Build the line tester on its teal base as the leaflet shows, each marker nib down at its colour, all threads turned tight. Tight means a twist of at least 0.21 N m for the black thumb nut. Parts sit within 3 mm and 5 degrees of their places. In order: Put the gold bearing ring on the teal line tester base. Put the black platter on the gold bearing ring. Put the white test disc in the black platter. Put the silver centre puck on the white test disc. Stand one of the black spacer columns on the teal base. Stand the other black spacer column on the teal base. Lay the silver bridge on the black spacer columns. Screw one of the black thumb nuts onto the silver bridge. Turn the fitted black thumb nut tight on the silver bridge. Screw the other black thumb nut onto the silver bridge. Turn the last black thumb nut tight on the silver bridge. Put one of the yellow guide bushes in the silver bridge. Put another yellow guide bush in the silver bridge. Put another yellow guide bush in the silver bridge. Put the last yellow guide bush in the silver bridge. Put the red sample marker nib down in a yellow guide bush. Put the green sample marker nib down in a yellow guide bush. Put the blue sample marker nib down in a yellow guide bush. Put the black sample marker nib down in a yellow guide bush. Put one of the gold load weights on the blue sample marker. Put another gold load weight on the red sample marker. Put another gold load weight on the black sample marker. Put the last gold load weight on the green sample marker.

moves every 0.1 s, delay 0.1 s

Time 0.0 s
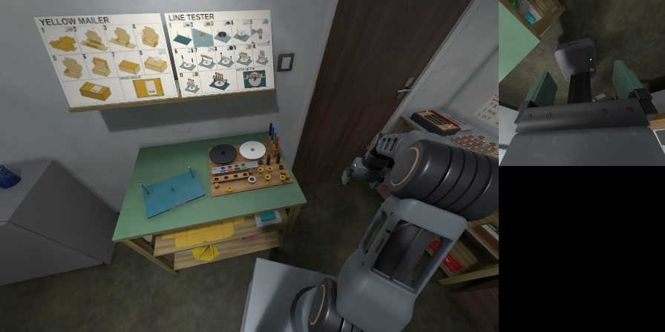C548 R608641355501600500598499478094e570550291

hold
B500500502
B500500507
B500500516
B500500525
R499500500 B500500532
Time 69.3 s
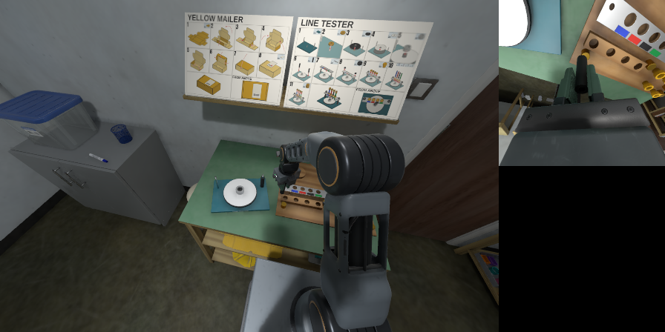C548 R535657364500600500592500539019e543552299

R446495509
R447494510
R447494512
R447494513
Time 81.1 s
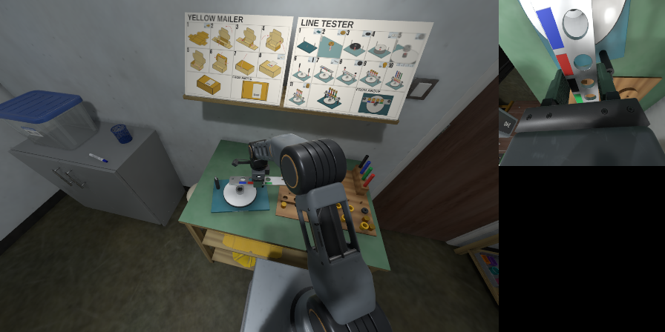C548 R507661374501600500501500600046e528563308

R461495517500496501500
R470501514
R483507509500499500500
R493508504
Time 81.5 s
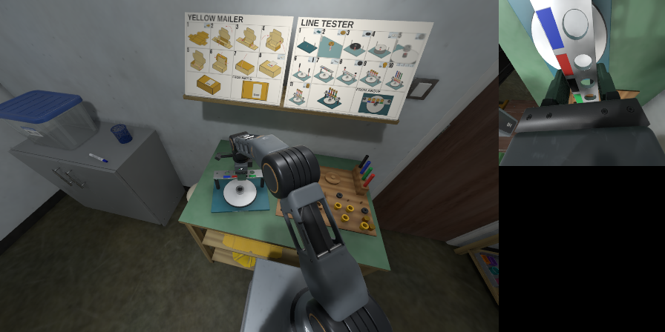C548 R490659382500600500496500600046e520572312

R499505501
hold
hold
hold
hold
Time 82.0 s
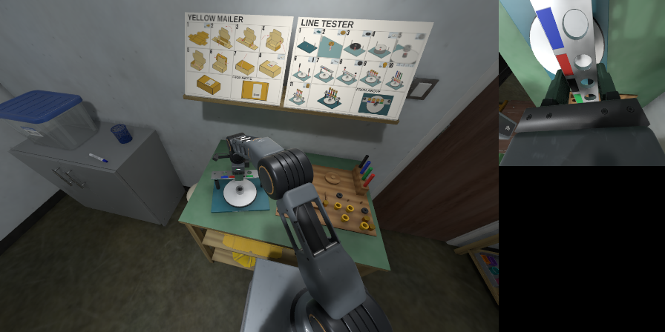C548 R488662383500600500496500600046e519575313

R501502499501499500500
R501505499
R500506500
R500507500
R500505500
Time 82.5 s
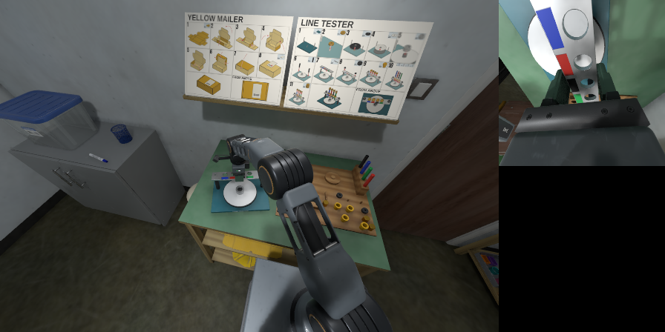C548 R488663383500600501495499600046e519575313

R500503500
R500501500
hold
hold
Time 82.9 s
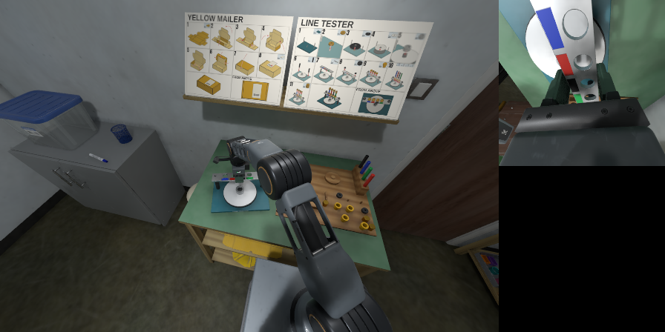C548 R488665383500600501495499600046e519576314

hold
R500501500
R500504500
R500508500
R500510500
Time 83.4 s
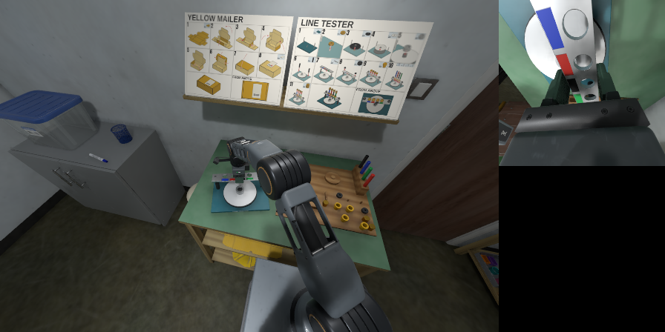C548 R488667383500600501495499600046e519576314

R501508500
R500504500
R500501500
hold
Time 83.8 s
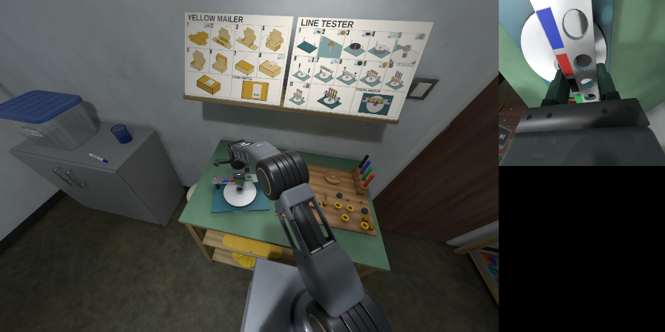C548 R488670383500600501495499600046e518578315

hold
R501500500500500500511
hold
hold
hold
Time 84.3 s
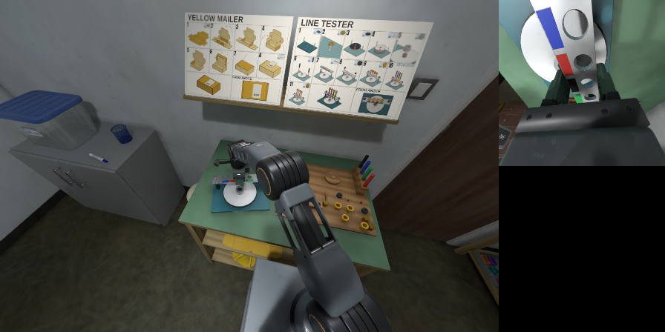C548 R488670383500600501495499600046e518578315

hold
hold
hold
hold
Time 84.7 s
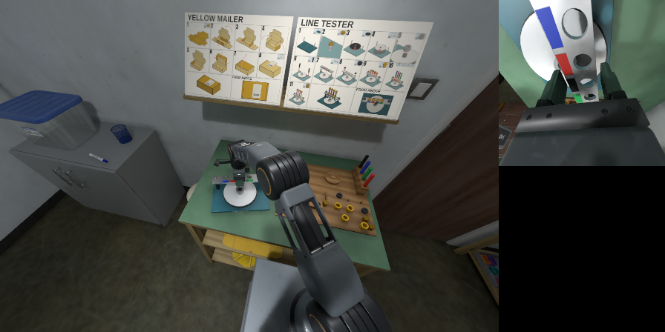C548 R488670383500600501495499600057e518578315

R501494500
R503487500
R513483502500498500500
R526485504500496500485
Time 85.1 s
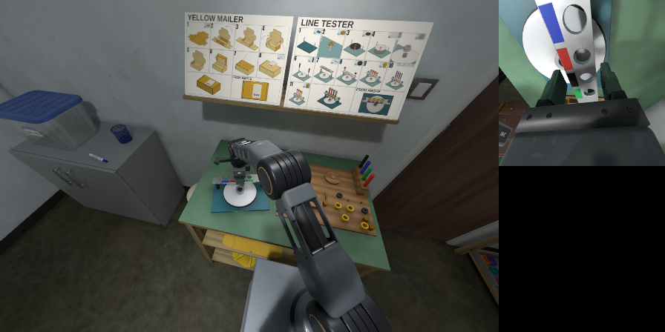C548 R489666383500600501494499600057e519577314

R540493507500494500500
R549501508500493500500
R553506507500492500500
R554507505500492500500
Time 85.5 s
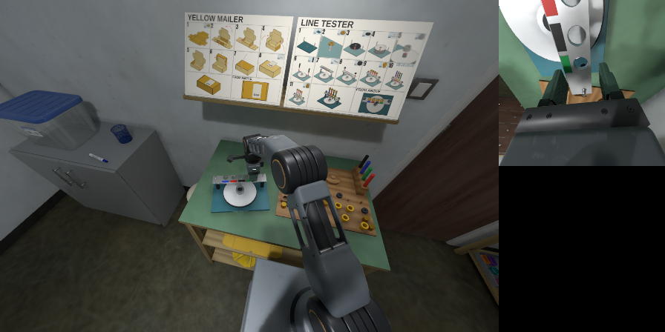C548 R507664386500600501486499599048e526573315

R554506504500492500500
R553506503500492500500
R554506502500492500500
R554506500500492499500
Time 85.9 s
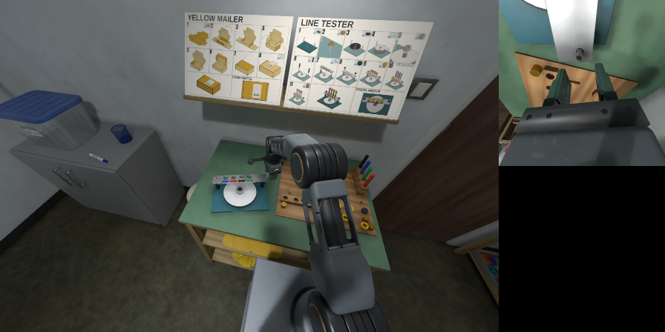C548 R529667387499600500474499596042e537571316

R554506498500492499500
R554506497500492500500
R554506496500492500500
R553506494500492500500
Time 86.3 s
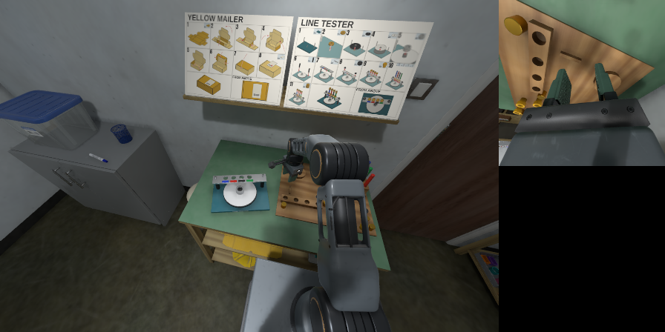C548 R552670386499600500462499593042e548571317

R552506492500492500500
R553506491500492500500
R553506490500492499500
R552506488500492499500
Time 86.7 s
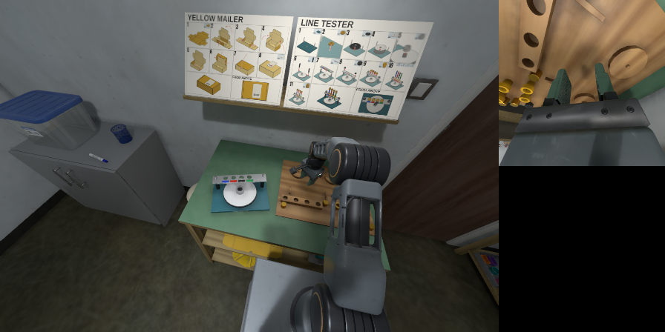C548 R575673383499600500452500588042e559572316

R552506486500492500500
R551506485500492500500
R551506484500492500500
R549507483500492500500
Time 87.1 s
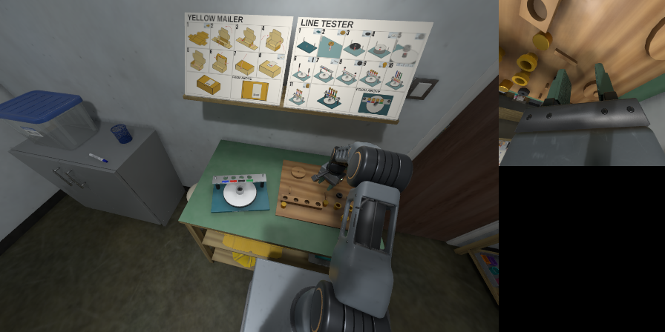C548 R597675377500600500442500581042e570574314

R542511485500493500500
R532514488500495499500
R519514493500497499500
R508511497
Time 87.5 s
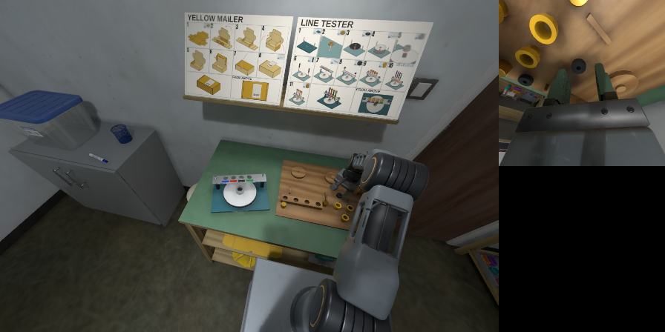C548 R613680371500600500434500576042e580577312

R502506500
hold
hold
hold
hold
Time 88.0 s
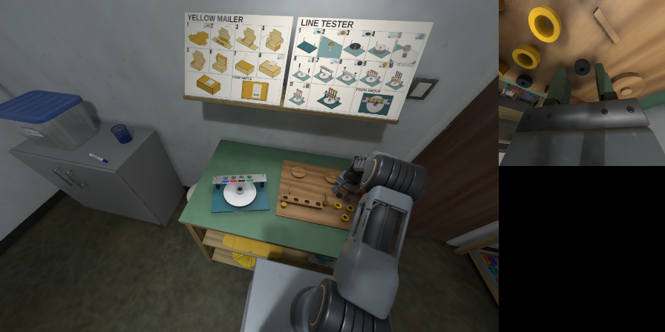C548 R614682370500600500434500575042e581580313

R499504500
R499509500
R499513500
R500514500
R500513499
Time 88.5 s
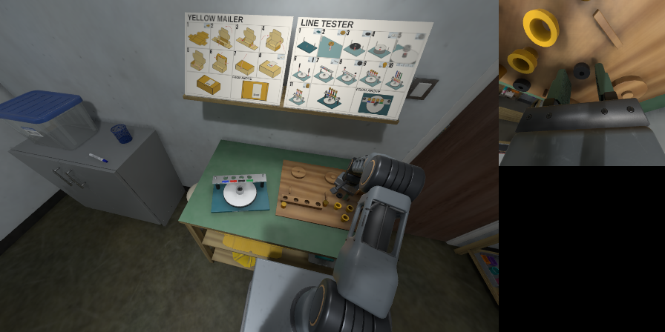C548 R614685370500600500434500575042e582581314

R500509500
R500505500
hold
hold
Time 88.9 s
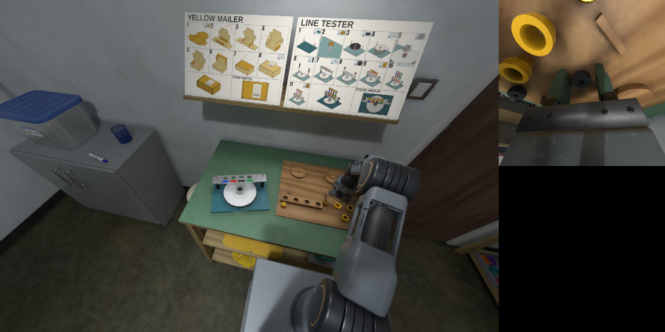C548 R614689370500600500434500575042e582584315

R500499500500500500474
hold
hold
hold
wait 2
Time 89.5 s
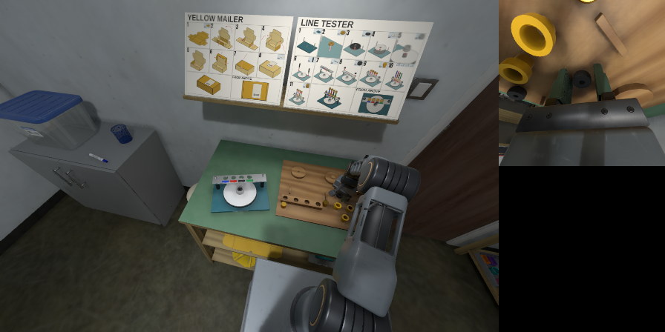C548 R614689370500600500434500575033e582584315

hold
hold
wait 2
R499493500
R497486500500499500500
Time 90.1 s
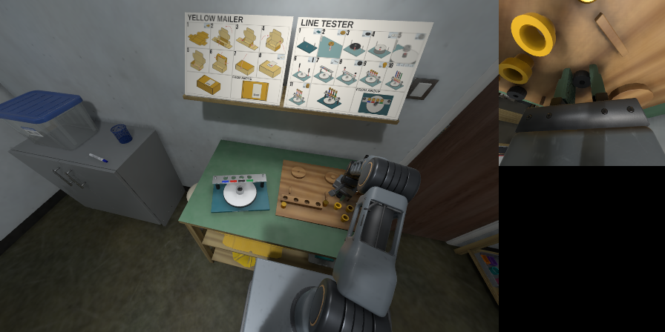C548 R613689370500600500434500575026e582584315

R486479498500497500500
R474477496500495500500
R460480494500492500500
R450486493500489500500
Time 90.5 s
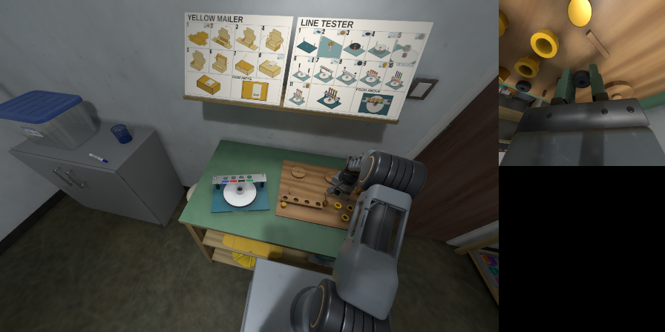C548 R606681369500600500430500572026e578577313

R445490493500488500500
R445491494500489501500
R445491495500489501500
R445491497500488501500
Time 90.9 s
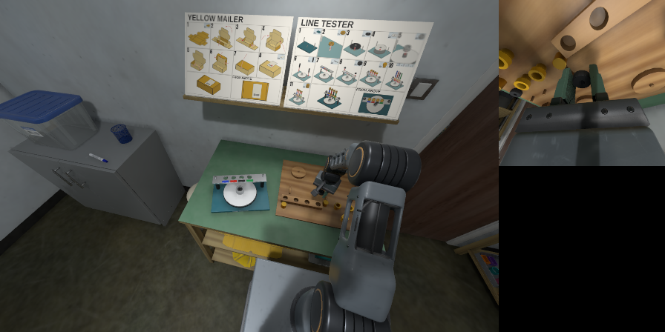C548 R583676367500600500419500559026e567567311

R444490498499488500500
R444491498499489500500
R444491499500489500500
R444490501500488501500
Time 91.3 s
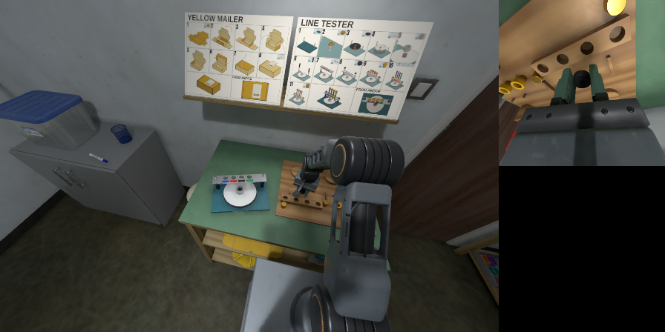C548 R559672366501600500410501544026e554561309

R445490502500488501500
R445491503500488501500
R445491504500488500500
R445491506500488500500
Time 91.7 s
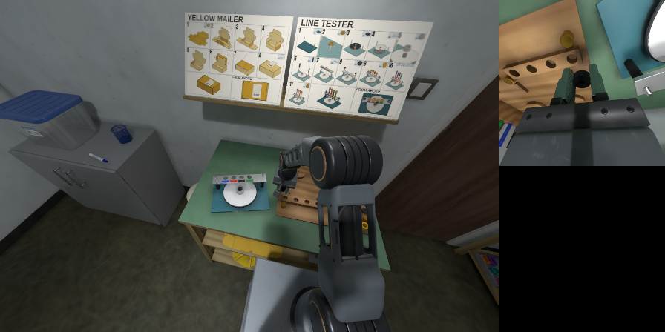C548 R536668367500600500404500528026e543559307

R445491507500488501500
R445491507500489501500
R445490508500489501500
R445491510500488500500
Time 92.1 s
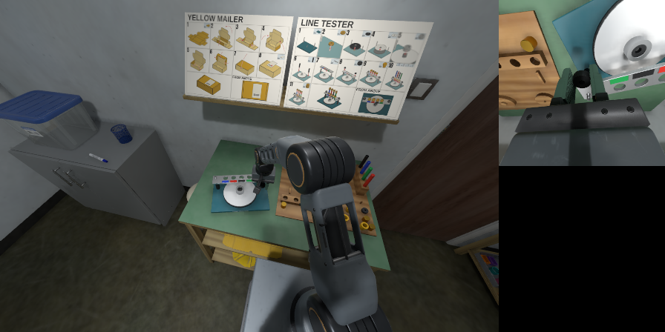C548 R512664370500600500401500511026e532561307

R446491511500488500500
R446491512500488500500
R446490513500488501500
R446491513500489501500
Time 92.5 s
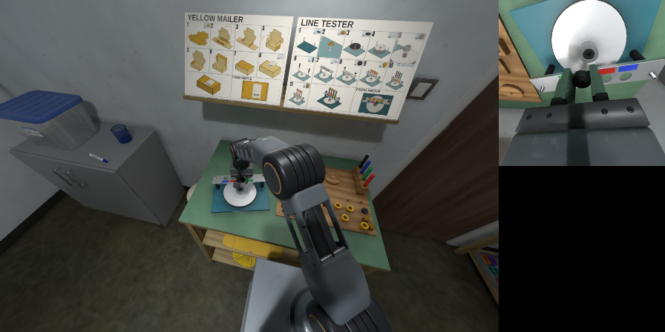C548 R489660374501600500400501493026e521566308

R446491515500489501500
R448493515500489500500
R456498514500490500500
R465504511501492501500
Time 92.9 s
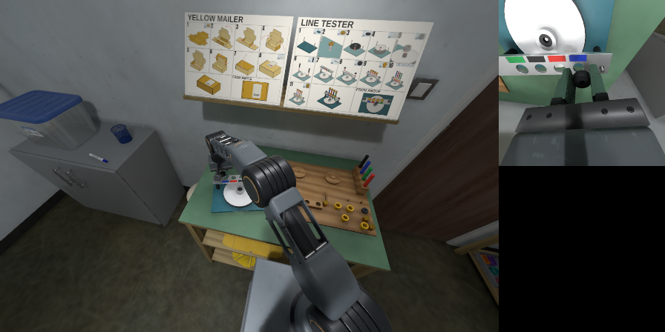C548 R467657380501600499403501477026e511579312

R479508507501495501500
R492508503
R498505501
hold
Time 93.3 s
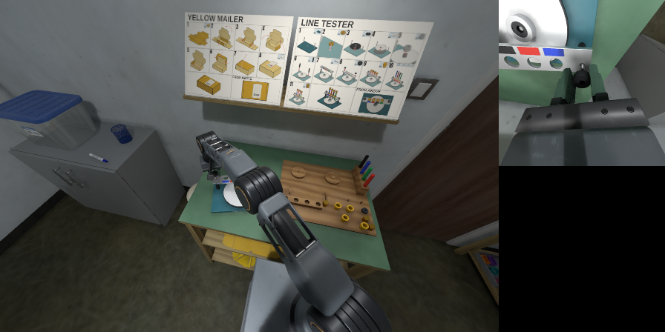C548 R460660383500600500404500472026e505592314

R500500500
hold
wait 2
R500502500
R500505500
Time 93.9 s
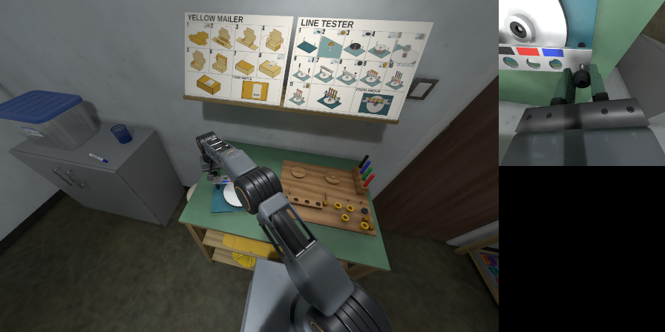C548 R459660383500600500404500472026e505592314

R500507500
R500507501
R501506500
R501505500
